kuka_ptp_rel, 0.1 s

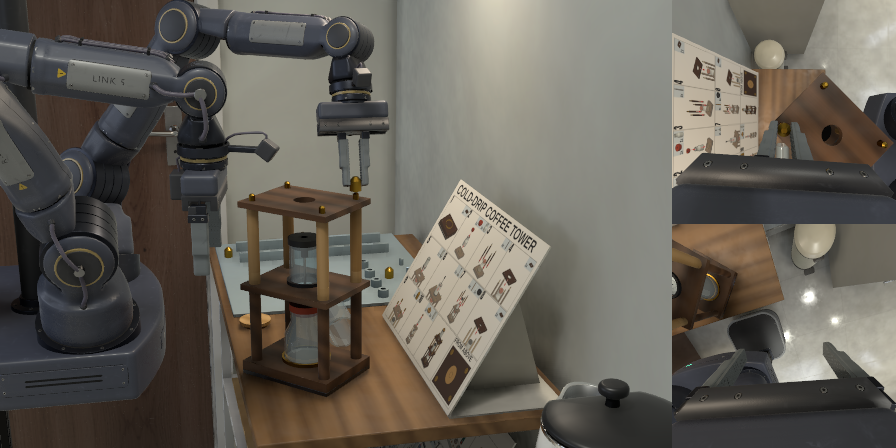R joints -2 -22 -10 119 -24 80 7, 241 -336 293, 0 0 -100, -20 -98 0, 110. L joints -39 46 -4 57 4 77 -59, 490 -135 334, -3 -36 -93, -100 8 0, 18. Torso joints 505. Base. Camera 172 -1631 712, 18 94 -28, 98 -19 -1

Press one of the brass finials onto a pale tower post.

L: PTP_REL {A1 0.09, A2 0.01, A3 0.01, A4 0.37, A5 0.00, A6 -0.39, A7 -0.11}
L: GRIP(8.8)
